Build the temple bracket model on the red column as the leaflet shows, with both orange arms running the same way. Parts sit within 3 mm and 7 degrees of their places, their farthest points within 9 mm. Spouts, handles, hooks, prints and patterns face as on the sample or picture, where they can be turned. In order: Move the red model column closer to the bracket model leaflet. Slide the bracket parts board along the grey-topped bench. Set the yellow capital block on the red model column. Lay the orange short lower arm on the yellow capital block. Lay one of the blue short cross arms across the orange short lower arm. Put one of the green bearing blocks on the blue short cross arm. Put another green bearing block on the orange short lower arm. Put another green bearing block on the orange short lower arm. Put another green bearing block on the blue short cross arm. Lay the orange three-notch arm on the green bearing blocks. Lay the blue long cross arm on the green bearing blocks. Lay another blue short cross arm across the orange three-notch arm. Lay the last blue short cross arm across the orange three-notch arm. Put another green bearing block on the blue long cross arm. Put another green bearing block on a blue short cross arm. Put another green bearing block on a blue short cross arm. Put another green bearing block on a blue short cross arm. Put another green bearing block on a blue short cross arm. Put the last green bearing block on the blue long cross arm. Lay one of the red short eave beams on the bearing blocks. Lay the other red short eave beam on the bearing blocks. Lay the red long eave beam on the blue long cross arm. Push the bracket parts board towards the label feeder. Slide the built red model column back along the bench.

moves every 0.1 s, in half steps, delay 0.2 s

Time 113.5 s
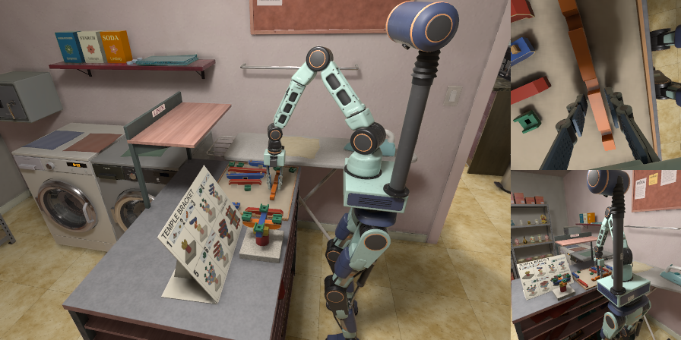C531 R520705561500600500598500479034e563558556

hold
R500500500500500500476
hold
hold
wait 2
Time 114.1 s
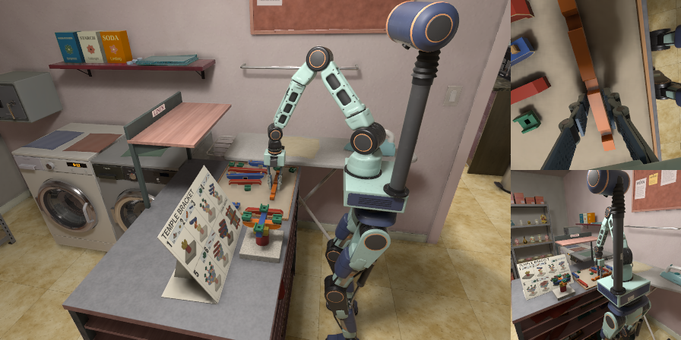C531 R520705561500600500598500479022e563558556

hold
R500498500
R500488500
R500472498
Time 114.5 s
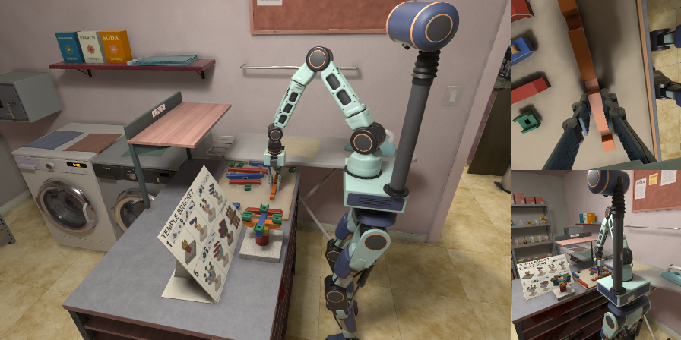C531 R520705561500600500598500479019e563558556

R498448488500504500500
R494428472500510500500
R484418440500524500500
R478420412500538498500
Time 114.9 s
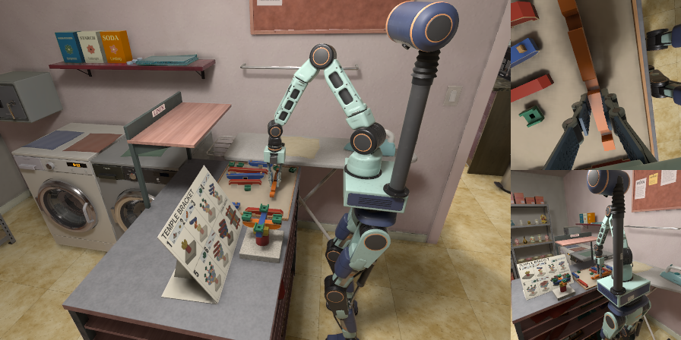C531 R520699560500600500598501478019e567554554

R471428394498550498500
R469438384498558500500
R469446382498560500500
R467450378498562500500
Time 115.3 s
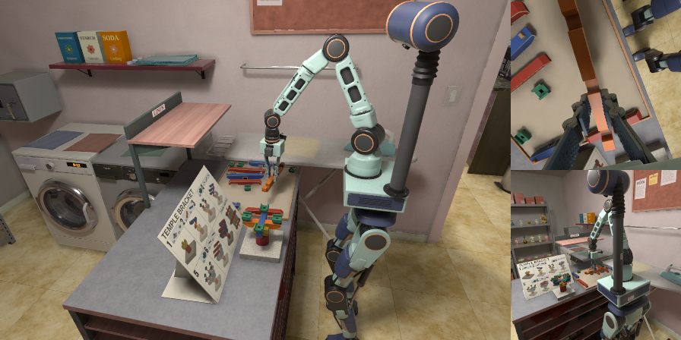C531 R515682543500600501588500453019e574546540

R467456376498562500500
R467460376498562500500
R465466374498562500500
R465472372498562500500
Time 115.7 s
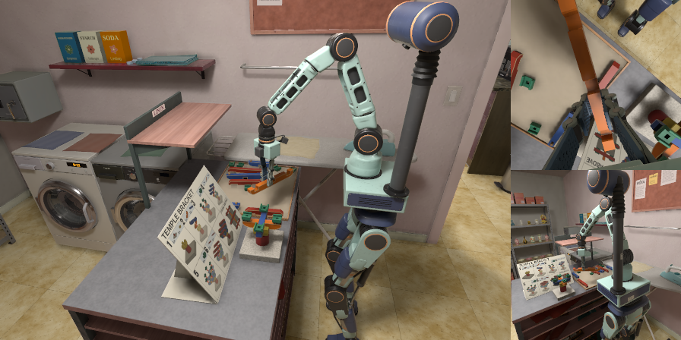C531 R508671517500600501559501419019e575544528

R467480372498562500500
R467488376498560502500
R471496392500552502500
R478504414500542500500
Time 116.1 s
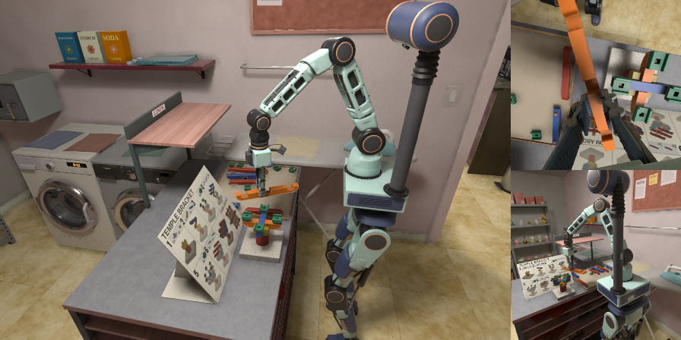C531 R502665493501600501522501402019e569547518

R484506440498530500500
R490504466498518502500
R494500484498510502500
hold
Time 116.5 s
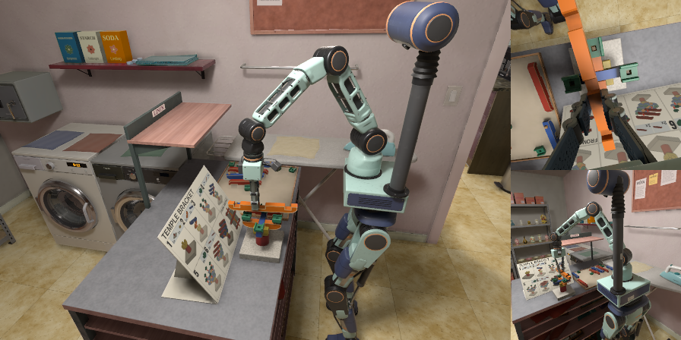C531 R496665470501600501484501401019e561551509

hold
hold
R502508502
R502518502
